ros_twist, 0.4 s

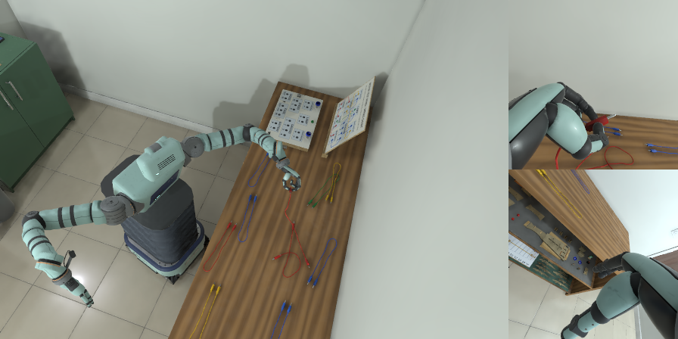R 244 -551 192, -1 -15 -99, 100 -1 -1, 81, tips 13 -10 103, 18 89 104, 3 90 105. L 663 275 286, 39 -80 -45, -90 -44 0, 2, tips 15 -28 91, 15 -47 93, 5 -38 53. Base. Camera 916 -510 1615, -28 49 -83, 82 57 6

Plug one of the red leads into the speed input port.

right_twist: {linear: {x: 0.000, y: 0.000, z: 0.000}, angular: {x: 0.00, y: 0.00, z: 0.00}}
right_gripper: {position: 0.081}
right_thumb: {thumb_x: 0.000, thumb_y: 0.000, thumb_z: 0.000}
right_index: {index_x: 0.000, index_y: 0.000, index_z: 0.000}
right_middle: {middle_x: 0.000, middle_y: 0.000, middle_z: 0.000}
left_twist: {linear: {x: 0.018, y: -0.128, z: 0.129}, angular: {x: -0.24, y: -0.10, z: -0.10}}
left_gripper: {position: 0.000}
left_thumb: {thumb_x: -0.003, thumb_y: -0.004, thumb_z: -0.002}
left_index: {index_x: 0.000, index_y: 0.003, index_z: -0.001}
left_middle: {middle_x: 0.000, middle_y: 0.000, middle_z: 0.000}
cmd_vel: {linear: {x: 0.000, y: 0.000}, angular: {z: -0.002}}
